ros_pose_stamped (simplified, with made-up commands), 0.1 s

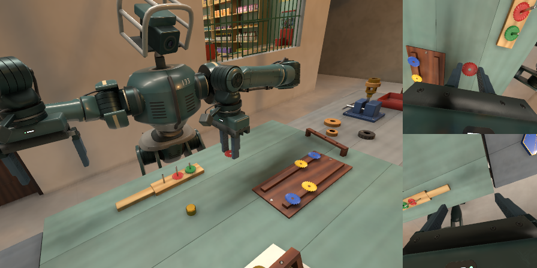R 358 -360 166, 1 0 -100, 0 -100 0, 110. L 421 63 96, 0 1 -100, -99 -12 0, 35. Base. Camera 833 -189 415, -82 33 -47, 42 90 -10
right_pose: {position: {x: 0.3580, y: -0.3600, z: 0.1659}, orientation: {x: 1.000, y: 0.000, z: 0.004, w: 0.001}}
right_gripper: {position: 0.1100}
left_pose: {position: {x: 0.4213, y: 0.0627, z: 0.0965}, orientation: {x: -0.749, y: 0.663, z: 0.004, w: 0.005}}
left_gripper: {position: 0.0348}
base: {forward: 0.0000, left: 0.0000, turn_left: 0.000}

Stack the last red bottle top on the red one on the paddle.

right_pose: {position: {x: 0.3579, y: -0.3601, z: 0.1657}, orientation: {x: 1.000, y: 0.000, z: 0.004, w: 0.000}}
left_pose: {position: {x: 0.3933, y: 0.0064, z: 0.0975}, orientation: {x: -0.749, y: 0.663, z: 0.003, w: 0.004}}
left_gripper: {position: 0.0290}
base: {forward: -0.0002, left: -0.0001, turn_left: 0.000}
